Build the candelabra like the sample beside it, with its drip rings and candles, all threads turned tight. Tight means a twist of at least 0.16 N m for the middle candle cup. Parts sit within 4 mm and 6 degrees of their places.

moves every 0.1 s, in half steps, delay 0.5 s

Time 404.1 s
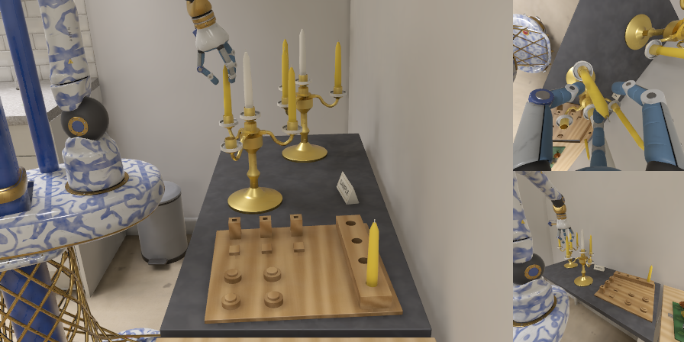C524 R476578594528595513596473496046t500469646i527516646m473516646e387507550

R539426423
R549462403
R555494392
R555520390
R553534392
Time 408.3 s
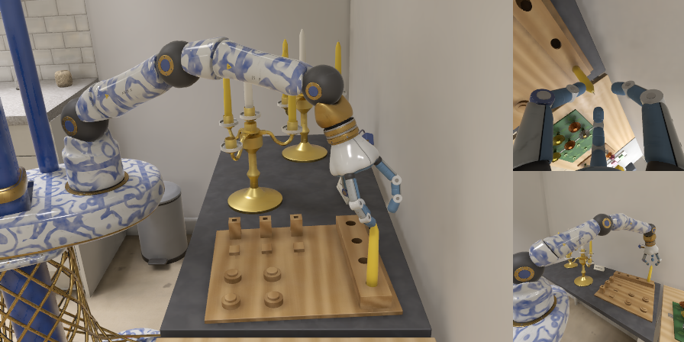C524 R549617454537590479542463417042t500471646i525515646m475515646e458555511

Rt500504500i497498500m504497500
Rt500504500i497498500m504497500
Rt500504500i497498500m504498500
Rt500504500i496498500m504498500
Rt500504500m505498500
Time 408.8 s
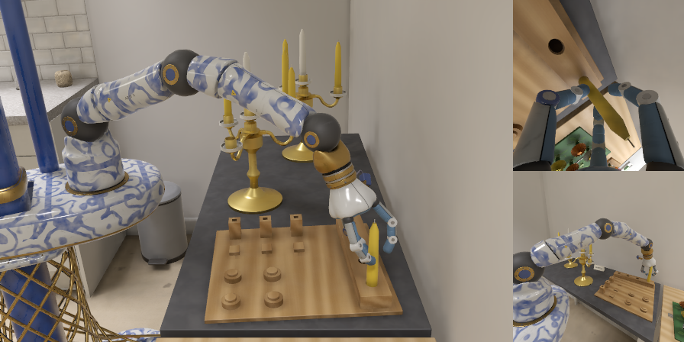C524 R550637454539590479542462418031t500477646i521512646m480512646e460559510

Rt500499500i496498500m500500499
Ri496498500m499500499
hold
R500496500i496498500
R500478500t500503499i497498499m504498499
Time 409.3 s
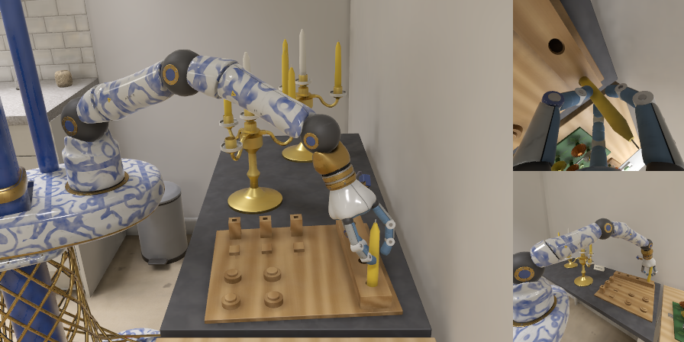C524 R549637454539590479542462418021t500482646i517510646m485509647e460559510

R500458500t500508497i491495495m510494495
R499438502t500511495i489494493m513492493
R495426509t500511495i487493492m514492492
R472424536
R447430568t500511495m514491492
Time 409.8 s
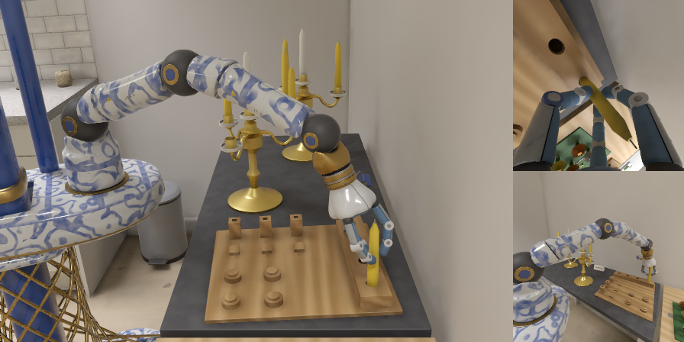C524 R549637454539590479542462418019t500481647i513507647m484509647e460559510

R431434588t500512495i487494493m515491492
R428442591t500513494i486493491m517489490
R426446592t500515493i484491490m519488489
R424446596m519488488
R424448596500498504500i484492490
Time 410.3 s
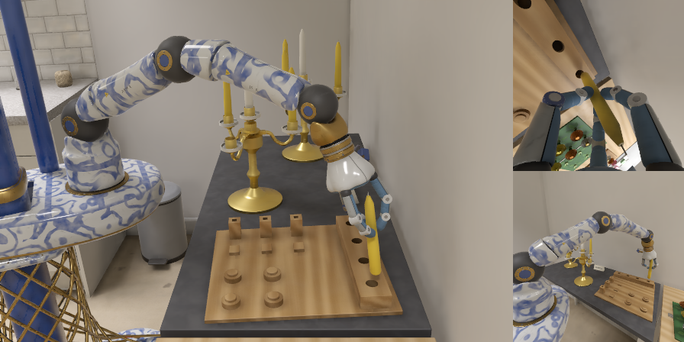C524 R547622457539590479542462418014t500483646i511506645m486508646e456549514

R427450594500494504500
R427448594502484507500
R427448593502472511500
R430448591503464514500
R430448591503458514500
